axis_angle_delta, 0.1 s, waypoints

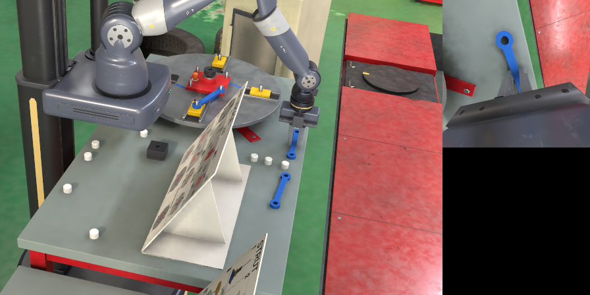R 561 118 14, 0 0 -100, 100 -3 0, 16. Base. Camera 546 -1459 1011, -11 82 -56, 98 19 9

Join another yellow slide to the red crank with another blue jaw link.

position: 0.0 0.0 3.9; rotation: 0.95 0.30 -0.03 0.4; gripper: 0.0
base: 0.0 0.0 0.0
